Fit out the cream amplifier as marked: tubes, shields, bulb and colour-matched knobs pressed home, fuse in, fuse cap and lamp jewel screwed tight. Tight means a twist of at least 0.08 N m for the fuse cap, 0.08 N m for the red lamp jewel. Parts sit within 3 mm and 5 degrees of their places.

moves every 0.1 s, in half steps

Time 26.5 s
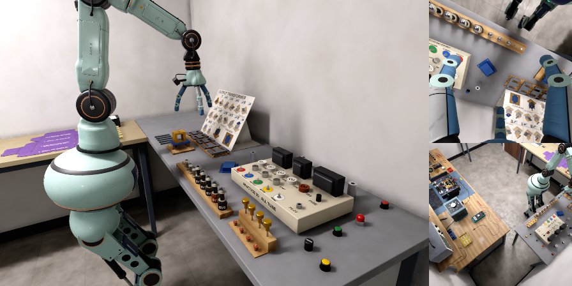C519 R478551505500600501467499595142t500418647i571541647m429541647e402446491

Rt500501500i499500500m501500500
R492504510500498500500t500512500i490494500m510494500
R480508527500494500500
R465514552500488500500t500510499i491495499m509495499
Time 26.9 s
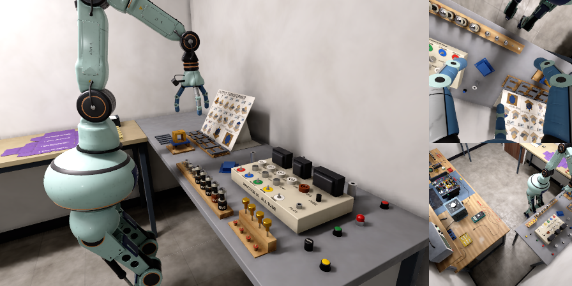C519 R475552509500600500464500593125t500429647i561535647m439535647e401446491

R452522573500482500500t500507499i491495499m509495499
R442526586500480500500t500506500i490495500m510495500
R438528591500480500500t500505500i490494500m510494500
R438528591502480501500t500506500i489494500m511494500
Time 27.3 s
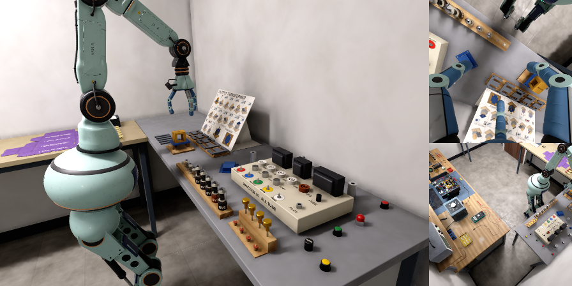C519 R462558527500600499451501587102t500437647i550529647m450529647e399446491

R438528593502478501500t500507500i490494500m510494500
R438528593502478501500t500508500i490494500m510494500
R438528593502480501500t500509500i490494500m510494500
R441526588502480500500t500509500i490494500m510494500
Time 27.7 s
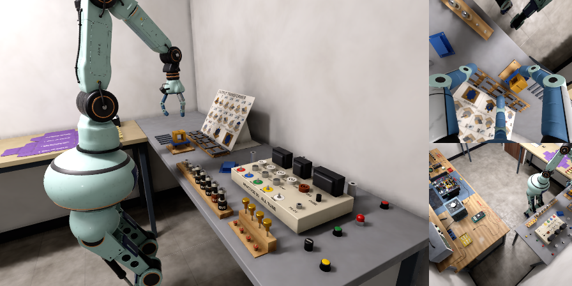C519 R449564547500600500438501579076t500448646i537522647m463522647e403446495

R445524579502482501500t500509500i490494500m510494500
R456518564502484501500t500512500i490494500m510494500
R472512546502490501500t500512500i489494500m511494500
R484508527500494502500t500512500i491495500m509495500
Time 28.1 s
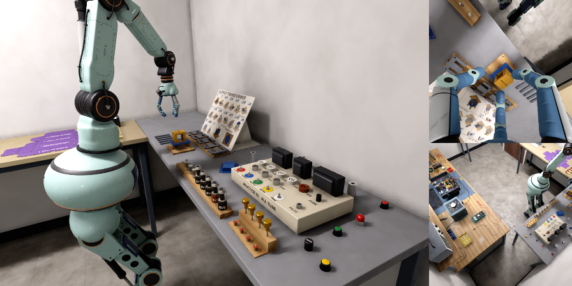C519 R440567560500600500431500572048t500462647i525515647m475515647e406448501

R494504510t500512500i495497500m505497500
Rt500512500i497498500m503498500
R500500500502500500500t500502499i495497498m505497498
Rt500506497i489493495m511493495
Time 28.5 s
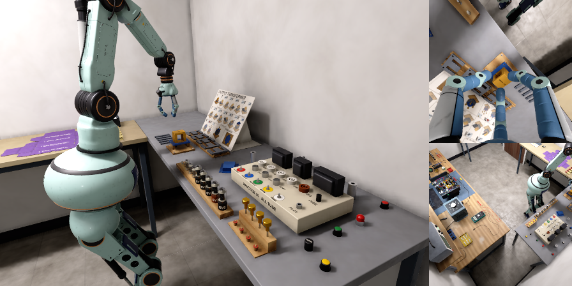C519 R440567560500600500430500572032t500472646i519511646m481511646e406448502

Rt500503499i497498499m503498499
Rt500509498i493496497m507496497 B500499500
Rt500513496i488493494m512493494 B501497500
Rt500498501i503502501m497502501 B501494501
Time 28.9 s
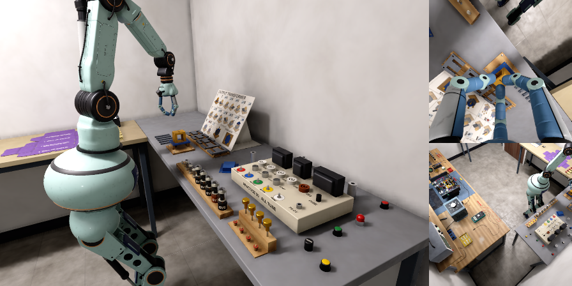C519 R440567560500600500430500572007t500484643i508505641m492505641e406448502

Rt500494504i511506505m489506505 B502491502
B503488502
Rt500498501 B503486502
B504483502
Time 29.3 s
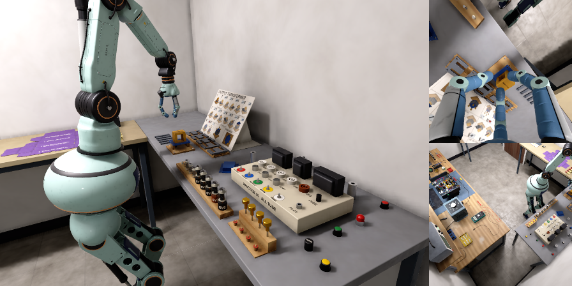C519 R443567555500600500430500571031t500476647i520511647m480511647e409448498

B505480503
B505478503
B505476504
B506474504
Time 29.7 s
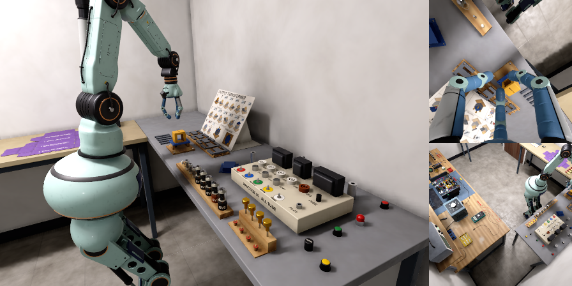C519 R447567547500600500429500570032t500476646i521512647m479512647e414448490

B507471504
B507469505
B508467505
B508465505
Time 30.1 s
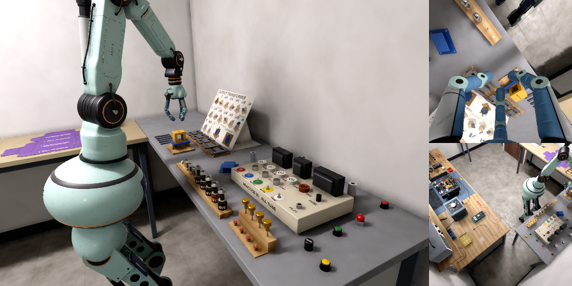C519 R454567536500600500428500569032t500476646i521512647m479512647e421448478

B508465505
B508464506
B509462506
B509461506
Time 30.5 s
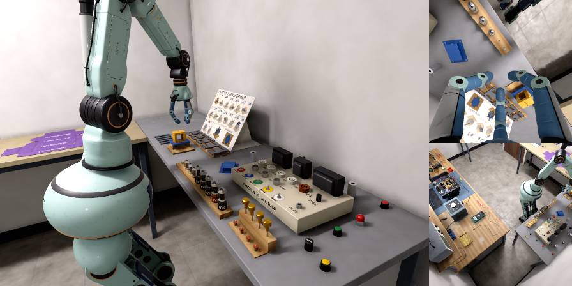C519 R462567523500600500427500568032t500476646i521512647m479512647e430448465

B510460506
B509461506
B509460506
B509460505
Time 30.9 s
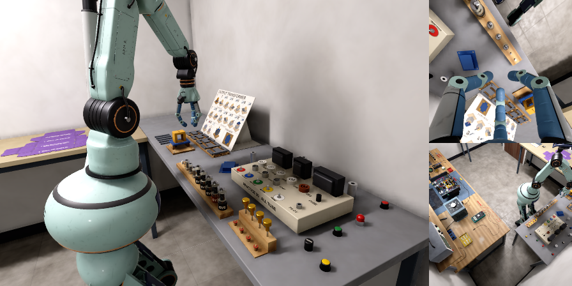C519 R471567509500600500426500567032t500476646i521512647m479512647e440448451

B509460505
B509461506
B509462506
B509463506
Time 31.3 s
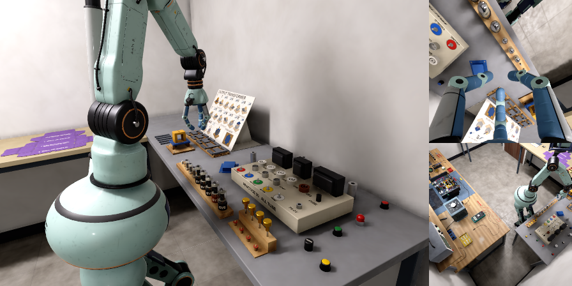C519 R480567496500600500424500566032t500476646i521512647m479512647e449448437

B509463506
B508465505
B508466505
B507468505
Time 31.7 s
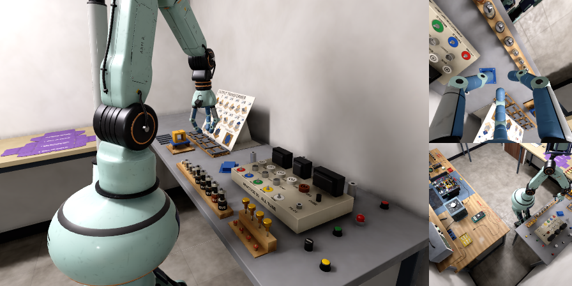C519 R488567484500600500423500564032t500476646i521512647m479512647e459448424

B507469505
B507472504
B506474503
B505476503
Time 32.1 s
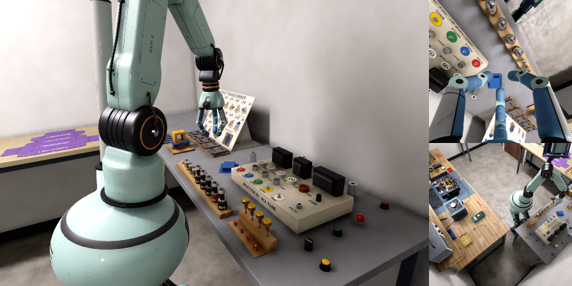C519 R495567474500600500423500563032t500476646i521512647m479512647e466448414

B505479503
B505481503
B504484503
B503486502
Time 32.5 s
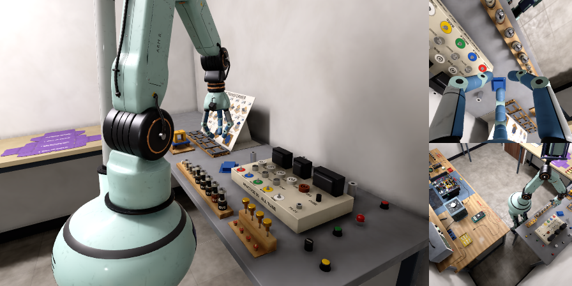C519 R499567468500600500422500563032t500476646i521512647m479512647e472448408

B502489502
B502492501
B501495501
hold
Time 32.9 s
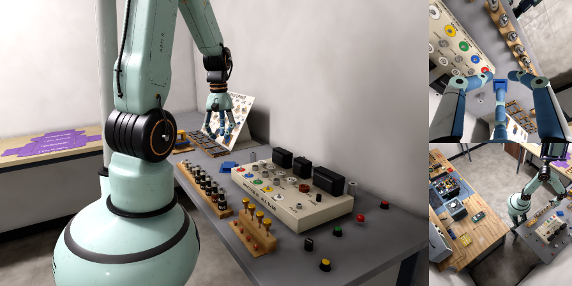C519 R501567466500600500422500562032t500476646i521512647m479512647e474448405

hold
hold
hold
hold
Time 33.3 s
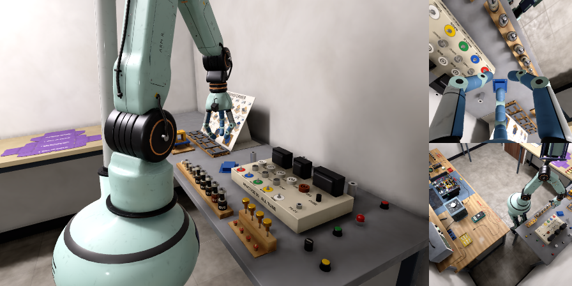C519 R500567466500600500422500562032t500476646i521512647m479512647e474448405

R491508513500498500500
R478518528500494500500
R462528546500490500500
R452538559500486500500
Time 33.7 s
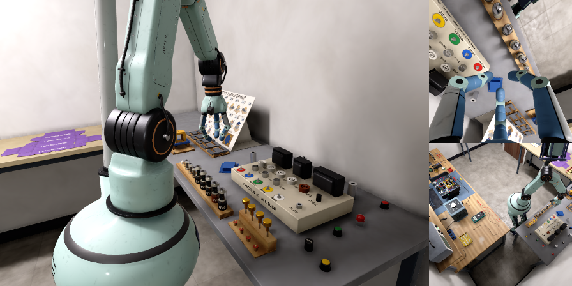C519 R495572473500600500419500558032t500476646i521512647m479512647e475449410

R446544566500484500500
R443544569500484500500
R441544572502484501500
R441544572502484501500
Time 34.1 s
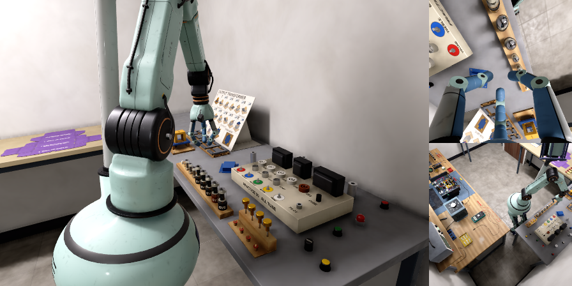C519 R482582488500600500412500548032t500476646i521512647m479512647e475455426

R443546569502484500500
R443546571500484500500
R443546569500484502500
R443546569502484501500
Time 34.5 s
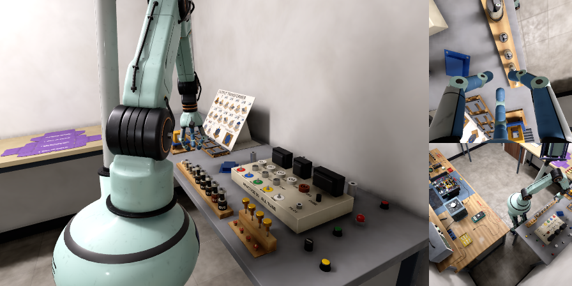C519 R469592503500600499407500537032t500476646i521512647m479512647e471464442

R445548569502484501500
R448550564502486500500
R452550557502488500500
R460546549500488502500
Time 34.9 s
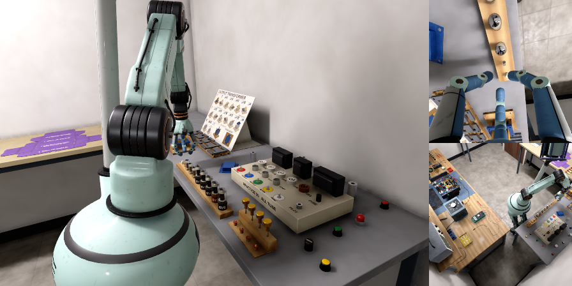C519 R458603516500600500404501527032t500476646i521512647m479512647e466475455

R476538530
R491530513
R499516502502500500500
hold
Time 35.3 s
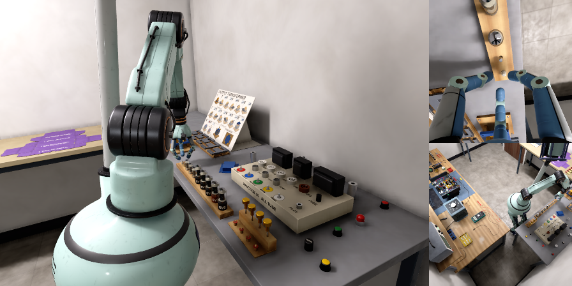C519 R456608519500600500403500525032t500476646i521512647m479512647e464481460

hold
R500500500
R500502500t500504501i495498500m505498500
R495512497
R490522494t500505500i495497500m505497500
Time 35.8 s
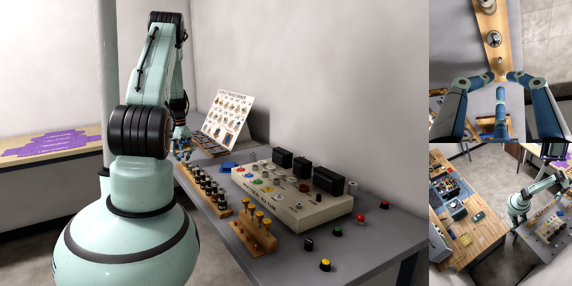C519 R456610519500600500403500525024t500480647i517510647m483510647e464481461

R493526496t500506500i495497500m505497500
R497524497t500506500i495497500m505497500
R500516498t500506500i495497500m505497500
R500506500t500506499i495497499m505497499
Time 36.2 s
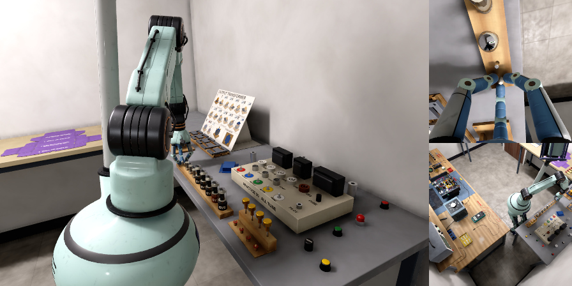C519 R455614518500600500403500525011t500487647i512507647m488507647e463484463

Rt500506499i495497499m505497499
Rt500503500i495497500m505497500
Rt500503498i495497497m505497497
Rt500507495i490494493m510494493
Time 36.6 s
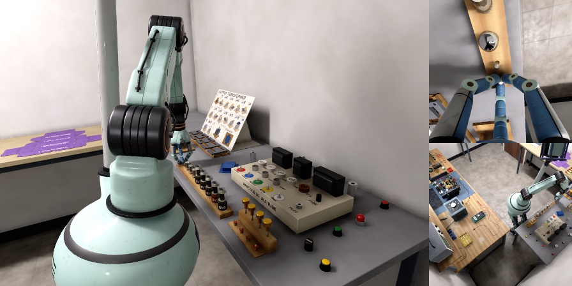C519 R455614518500600500403500525006t500489647i510505647m490505647e463484463

Rt500511493i486492490m514492490
hold
R500496500t500510495i487493492m513493492
R500480500
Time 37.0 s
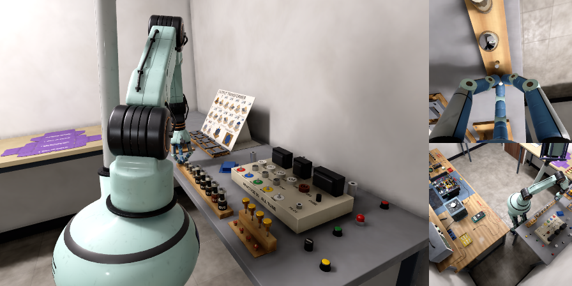C519 R455613518500600500403500525005t500490646i509505646m491505646e463483463

R501458498
R513436485500502500500
R527422469500504500500
R546430450500508500500
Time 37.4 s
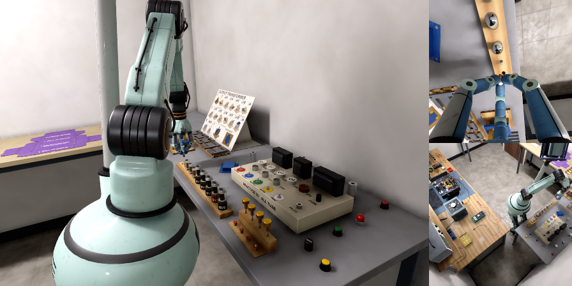C519 R459599514500600501404500527005t500490646i509505646m491505646e465474455

R560446434500510500500
R568462424500512500500
R572474421498514500500
R573482419498514500500
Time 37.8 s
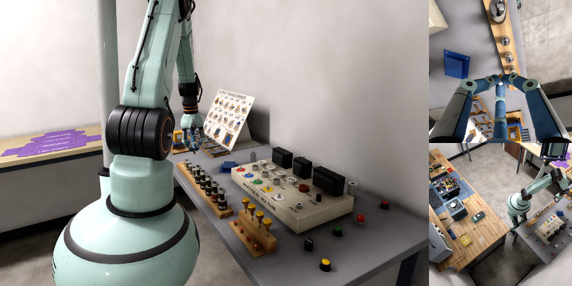C519 R474591497499600501407499536005t500490646i509505646m491505646e472463441

R573488419498514500500
R573492419498514499500
R573496419498512499500
R573498419500512498500
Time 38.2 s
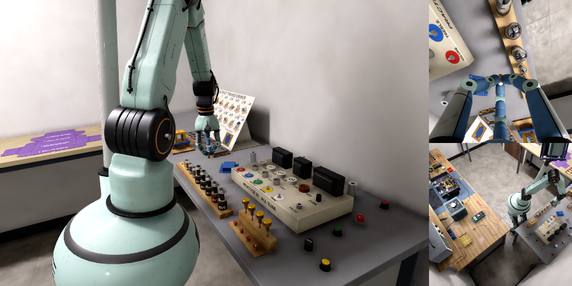C519 R490590480499600500411499545005t500490646i509505646m491505646e478457429

R573500419500514498500
R575502416498514499500
R575504418498514500500
R573504419498514500500
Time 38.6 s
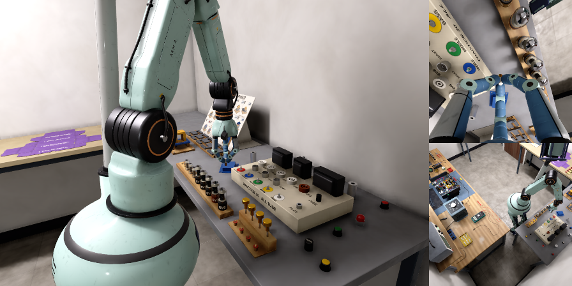C519 R506590462499600501416499554005t500490646i509505646m491505646e484455419

R573504421500512498500
R573506421500512498500
R575506418498514499500
R573506421498514499500
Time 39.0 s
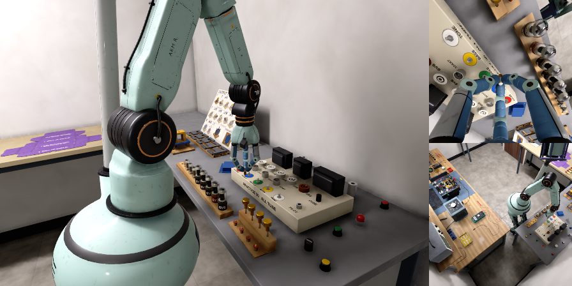C519 R522591444499600501422499562005t500490646i509505646m491505646e489454412

R575506420500514498500
R575506418500514498500
R575506418498512499500
R575508420498512499500
